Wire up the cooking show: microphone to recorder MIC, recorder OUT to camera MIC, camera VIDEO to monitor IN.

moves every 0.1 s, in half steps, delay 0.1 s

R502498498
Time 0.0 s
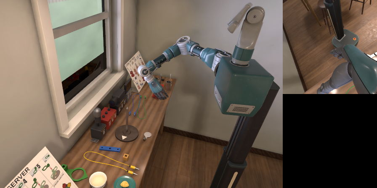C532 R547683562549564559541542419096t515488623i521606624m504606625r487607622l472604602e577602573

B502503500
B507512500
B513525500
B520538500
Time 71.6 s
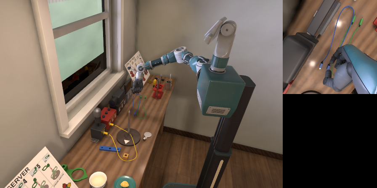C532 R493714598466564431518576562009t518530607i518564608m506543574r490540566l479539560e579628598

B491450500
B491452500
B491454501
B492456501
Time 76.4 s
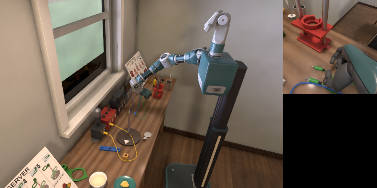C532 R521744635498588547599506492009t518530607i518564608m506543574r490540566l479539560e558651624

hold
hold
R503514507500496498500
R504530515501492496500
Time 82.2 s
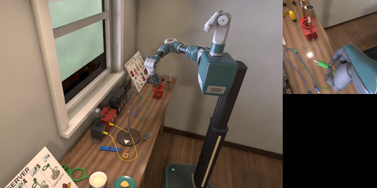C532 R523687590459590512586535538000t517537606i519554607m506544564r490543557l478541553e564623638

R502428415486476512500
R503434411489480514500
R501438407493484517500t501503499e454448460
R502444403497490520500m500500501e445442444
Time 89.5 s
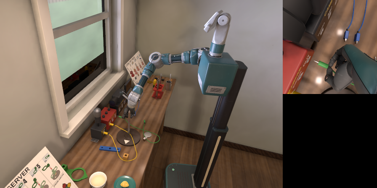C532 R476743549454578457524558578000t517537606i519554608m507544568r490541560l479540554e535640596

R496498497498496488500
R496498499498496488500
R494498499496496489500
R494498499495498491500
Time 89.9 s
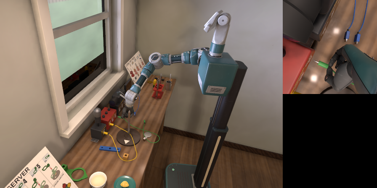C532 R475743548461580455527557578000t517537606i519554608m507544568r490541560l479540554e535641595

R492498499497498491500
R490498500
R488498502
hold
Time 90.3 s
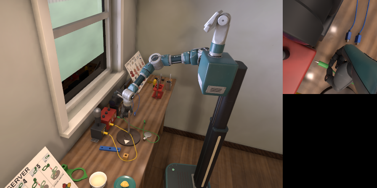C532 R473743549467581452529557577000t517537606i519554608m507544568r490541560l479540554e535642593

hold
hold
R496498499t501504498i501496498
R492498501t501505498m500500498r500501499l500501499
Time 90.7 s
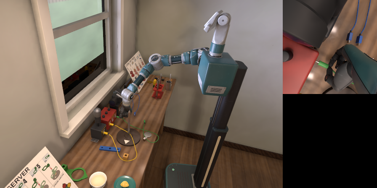C532 R472743549467581452529557577000t517537606i519554608m507544568r490541560l479540554e535642593

R492498501i501495498m500500497r500501498l500501498
R491498503t501506497i501494497r500501497
R491498503t501507497i501493496m500501498l500501498
Rt501508496
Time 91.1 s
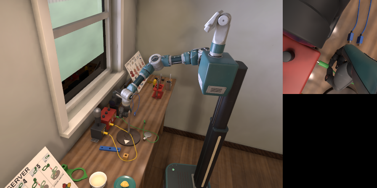C532 R471743549467581452529557577000t517538606i519554608m507544565r490542558l478541552e535643592

Rt502504497i501496497m500500501r500499501l500500501
Rt501498500i500503499m500500502r500500504l501498504
Rt501494501i499508500m500499505r500498508l500499505
Rt501493501i499509500l500499503
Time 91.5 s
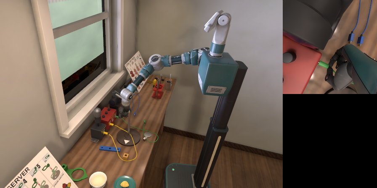C532 R471743549467581452529557577000t517538606i519554607m507544565r490542558l478541553e535643592

Rt502494501l500500502
Rt501498500i500502500m500500506r500500502l500500502
hold
Rt500501500l500500502
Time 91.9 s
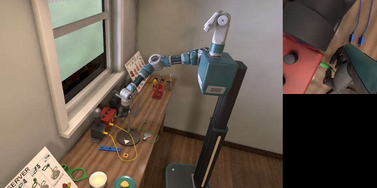C532 R470743550466581452529557577008t518531607i518563607m507544571r490540565l478540557e535643592

R505500497503502509500l501499502
R503500496505504517500
R505500495507504521500
R503498494507504519500
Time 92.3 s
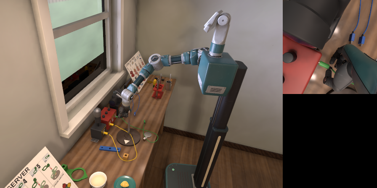C532 R470743549462580454527557577007t518531607i518563608m507544574r490540566l479539559e535642592

R503498496504504513500
hold
hold
hold
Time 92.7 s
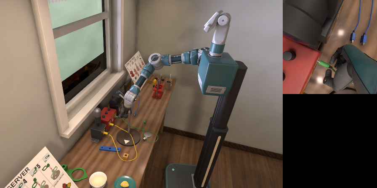C532 R470743549453577457523557579007t518532607i518563608m507544574r490540566l479539560e534641593

Rt499504500i500495500
hold
Rt500504500i501495500
Ri500495500
Ri500495500
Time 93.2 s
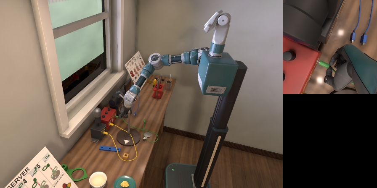C532 R470743549453577457523557578001t517535607i518558608m507544574r490540566l479539560e534641593

Ri500501500
Rt500500498i500498498m500500499
Rt500503497i501496497m500500497r500500497l500500497
Rt501505496i502493496
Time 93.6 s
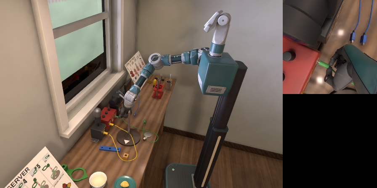C532 R470743549453577457523557578000t518536607i519557608m507544574r490540566l479539560e534641593

Rt501504498i501496498m500500497r500500497l501500497
R498498498m500500497r500500497l501501498
R492496501m500500497l501501498
R485494504i500495498m500500497r500500497l500500498
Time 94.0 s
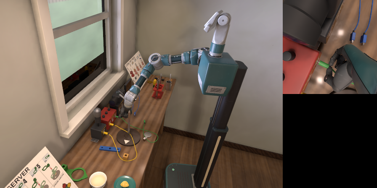C532 R470743549453577457523557578000t518536606i519556607m507544570r490540562l479540556e534641593

R481492507t501505498i501494498m500500497r500500497l500500498
R478492509t501506497i501493497m500500497l500500498
R476494508t503508497i501492496m500500497r500501497l500501498
R476494508t505509496i502491495m500500497l500501498
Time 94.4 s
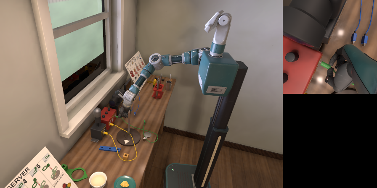C532 R468743549454578457524557578000t514535605i519556608m507544566r491540559l479540553e534642592

R479496507i502490494r499501498
Rt506509496m500501498r499501499l500501499
R483498505
R483498503r500502499
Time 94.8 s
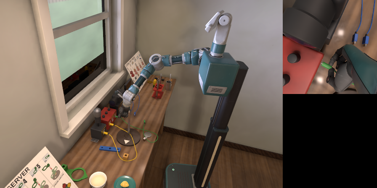C532 R467743550454578457524558578000t512536605i519556608m507544563r490541557l478541551e534642591

R483498503
R494498501
R509498497
R515498494
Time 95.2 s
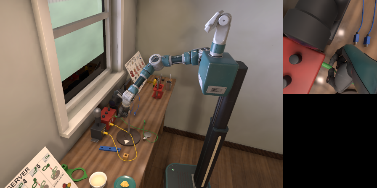C532 R467743550453577457524558578000t513536605i519556608m507545563r490543556l478542551e534643591

R520498491
R518498491
hold
R509498497
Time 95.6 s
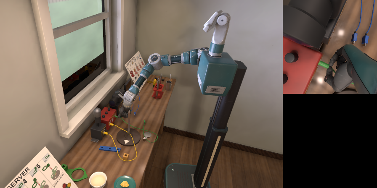C532 R469743549453577457523557578000t518536606i519555607m507545563r490543556l478542551e534642593

hold
hold
R507498497i502492496m500500501r500500501
Rt499502498i500499498m500499505r500499502l501498502
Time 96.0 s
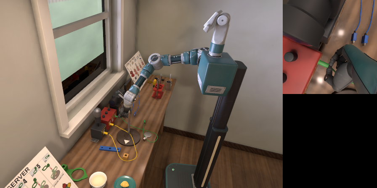C532 R469743549453577457523557578000t519537606i519554607m507545563r490543556l478542551e534642593

Rt499495501i499507500m499499509r500498505l501498506
Rt498493501i498510501m499501508r500498508l501498508
Rt499492501i498510501l500499506
Rt500496500i499504500m500500502r500499505
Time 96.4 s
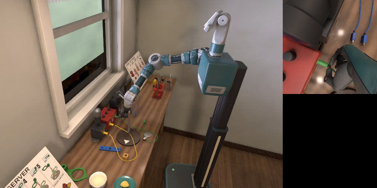C532 R470743549453577457523558578004t518533606i518560607m506544571r490541561l479539556e535641593

Rt500499500r500500502
Ri500499500m500499501r500500501
Rm500499501
hold
Rm500500501
Rm500500501
hold
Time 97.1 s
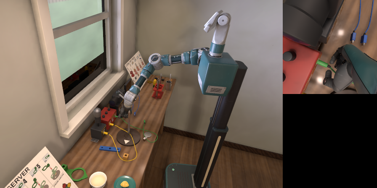C532 R469743549453577457523557578009t517530607i518564608m506543574r490540566l479539559e535642593

R504496499
R511480506e498480512
R518460513t500498500i500502500
R526438515502504500500
R530432513502510498500t500498500i500502500
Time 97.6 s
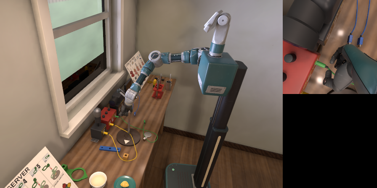C532 R472738551453577457523557578011t517529606i518565608m506543574r490540566l479539559e534638595

R528448513503520496500
R528476517505532493500
R528500517506538491500
R526508516505540493500
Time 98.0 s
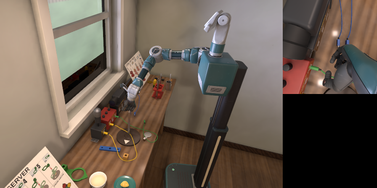C532 R477730555449580467538554575012t517528606i518566608m506543574r490540566l479539559e535631601

R525512518505540493500
R523510520503538492500
R525510520504538490500
R525510520504538490500
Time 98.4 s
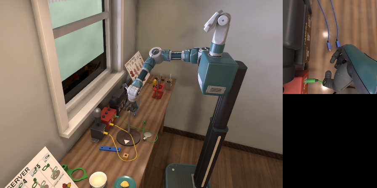C532 R481732560447583483559550563012t517528606i518566608m506543574r490540566l479539559e535633600

R527510521502540490500
R527512521501540492500
R528512525501540492500
R528514525501538492500
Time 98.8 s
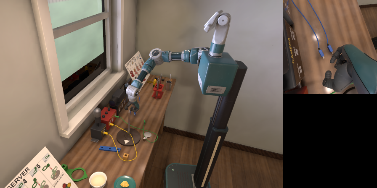C532 R487735565450587499577545544013t517528606i518566608m506543574r490540566l479539559e536635600

R526512525500538490500
R527514523498538489500e507514507
R527514523497540491500e507510509
R527514523497540491500
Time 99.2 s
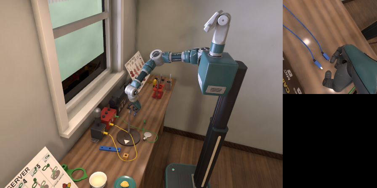C532 R492738570457590511589540522013t517528606i518566608m506543574r490540566l479539559e537638602

R523512520497536491500
R519510517497532493500
R518510513499526496500
R514508511499522496500
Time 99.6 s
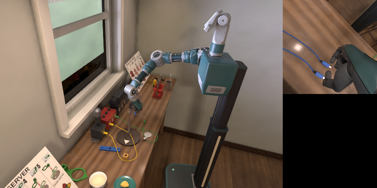C532 R496741575466592518594535498013t517528606i518566608m506543574r490540566l479539559e539640605

R509504506
hold
hold
hold
R501518496499500494500
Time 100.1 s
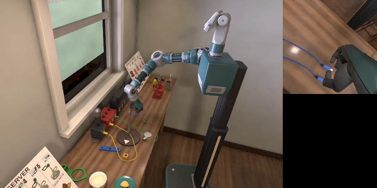C532 R498742577468593520594534491013t517528606i518566608m506543574r490540566l479539559e540641606

R501536496500500488500
R501546494498500486500
R501538496500498490500
R502532498
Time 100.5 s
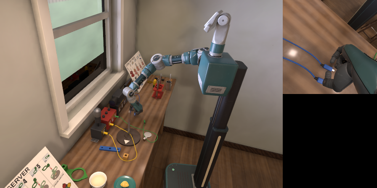C532 R498748576475595520596527491013t517528606i518566608m506543574r490540566l479539559e539647600

R502524498
R502514498
hold
hold
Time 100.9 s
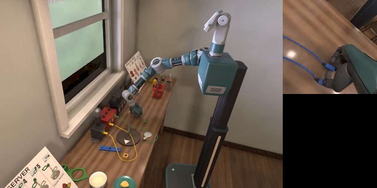C532 R498753576476595520596526492013t518528606i518566608m506543574r490540566l479539559e539651597

hold
Rt500505500i501495500
hold
Ri500495500
Ri500495500
